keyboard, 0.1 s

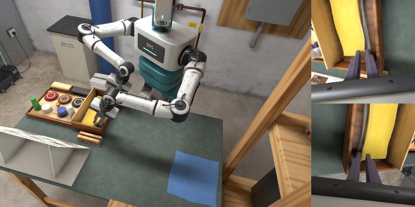R -208 856 836, -40 91 8, -89 -41 20, 14. L -255 855 653, -40 91 13, 89 41 -20, 14. Base. Camera 898, 5 73 69, 100 -7 0

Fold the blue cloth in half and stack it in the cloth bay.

R> d2 r4 L> d2 r4
